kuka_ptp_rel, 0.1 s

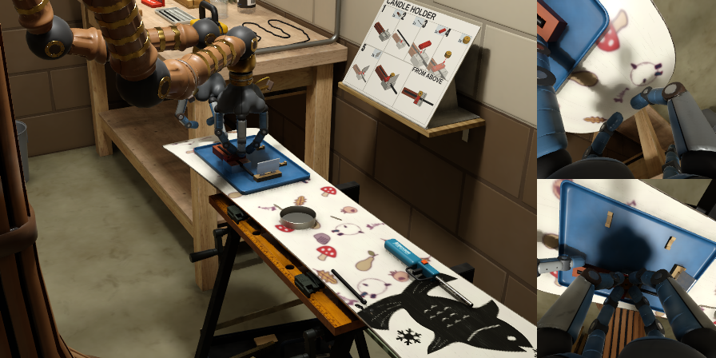R joints -44 24 19 69 -7 -92 150, 620 89 843, 0 1 -100, -55 -83 0, 19, tips 0 -19 179, 19 0 178, 0 19 179, -19 -1 179. L joints 46 22 -58 77 11 -89 3, 655 334 815, 2 14 -99, -99 12 0, 26, tips 0 23 163, 146 0 157, 0 -23 163, -142 0 161. Torso joints 571. Base. Camera -425 -1400 1654, 54 71 -44, 80 -60 0

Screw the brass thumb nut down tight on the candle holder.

R: GRIP(5.5)
R: SET_thumb({thumb_x 0.0, thumb_y -4.0, thumb_z 2.0})
R: SET_index({index_x 6.0, index_y -0.9, index_z 2.9})
R: SET_middle({middle_x 2.0, middle_y 5.1, middle_z 3.0})
R: SET_ring({ring_x -5.0, ring_y 1.0, ring_z 3.0})
